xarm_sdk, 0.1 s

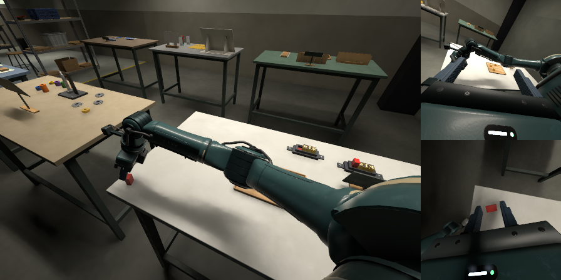R 591 46 58, 20 38 -90, 88 -47 0, 40. L 368 190 319, 34 -94 -7, -91 -35 21, 110. Base. Head -25 38. Camera 107 -37 504, 71 -34 -61, -43 -90 0
right.set_servo_cartesian([590.6, 46.4, 58.1, -179.8, -25.3, 61.9])
right.set_gripper_position(306)
left.set_servo_cartesian([368.4, 189.8, 319.1, 108.3, -77.2, 2.1])
left.set_gripper_position(850)
base.move(0.0, 0.0, 0.0)
head.move(-25.4, 38.0)

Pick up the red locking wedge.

right.set_servo_cartesian([589.6, 49.0, 55.0, -179.8, -25.8, 61.4])
left.set_servo_cartesian([368.4, 189.7, 319.1, 108.3, -77.2, 2.1])
